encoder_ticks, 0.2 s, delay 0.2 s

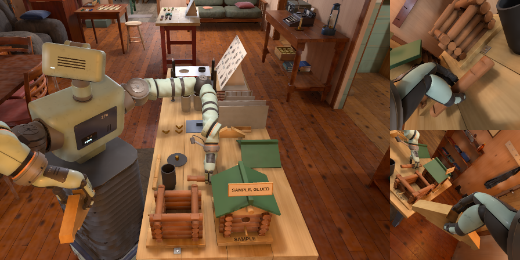R joints 94 83 -35 90 144 -109 29, 529 -291 380, 0 0 -100, 71 70 0, 20, tips 13 22 104, 18 54 105, 3 54 105. L joints 71 78 -66 112 97 -48 11, 526 204 51, 0 0 -100, -62 78 0, 19, tips 13 -23 104, 18 -54 105, 4 -55 105. Torso joints 151. Base. Camera 960 -430 836, -51 64 -58, 79 62 0
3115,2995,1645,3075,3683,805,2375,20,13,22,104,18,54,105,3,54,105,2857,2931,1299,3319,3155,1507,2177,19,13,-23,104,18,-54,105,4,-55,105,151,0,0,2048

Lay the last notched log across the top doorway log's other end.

3115,2995,1645,3074,3682,805,2375,5,14,34,101,17,47,103,4,49,104,3000,2944,1334,3360,3273,1363,2295,5,14,-37,100,17,-43,102,4,-51,103,151,0,0,2048
